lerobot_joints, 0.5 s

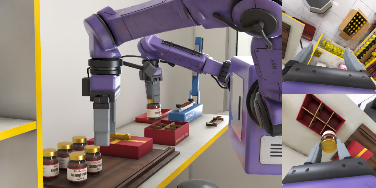R joints 128 96 70 84 -40 -146 19, 364 -640 1017, -8 -3 -100, -45 89 1, 46. L joints 164 46 29 115 -21 -94 67, 426 251 1076, 0 0 -100, 0 100 0, 94. Torso joints 721. Base. Camera 294 1179 1290, 6 -99 -14, -100 -7 1
{"right_j1.pos": 128.1, "right_j2.pos": 96.0, "right_j3.pos": 70.2, "right_j4.pos": 84.4, "right_j5.pos": -40.4, "right_j6.pos": -145.8, "right_j7.pos": 18.9, "right_grip.pos": 49, "left_j1.pos": 163.7, "left_j2.pos": 45.9, "left_j3.pos": 29.4, "left_j4.pos": 115.4, "left_j5.pos": -20.8, "left_j6.pos": -93.7, "left_j7.pos": 67.1, "left_grip.pos": 100, "t1.pos": 720.8, "forward.pos": 0.0, "left.pos": 0.0, "turn_left.pos": 0.0}

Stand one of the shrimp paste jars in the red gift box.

{"right_j1.pos": 128.0, "right_j2.pos": 96.8, "right_j3.pos": 68.7, "right_j4.pos": 84.6, "right_j5.pos": -44.2, "right_j6.pos": -142.3, "right_j7.pos": 15.6, "right_grip.pos": 39, "left_j1.pos": 163.8, "left_j2.pos": 45.9, "left_j3.pos": 29.4, "left_j4.pos": 115.4, "left_j5.pos": -20.8, "left_j6.pos": -93.7, "left_j7.pos": 67.1, "left_grip.pos": 100, "t1.pos": 720.9, "forward.pos": 0.0, "left.pos": 0.0, "turn_left.pos": 0.0}
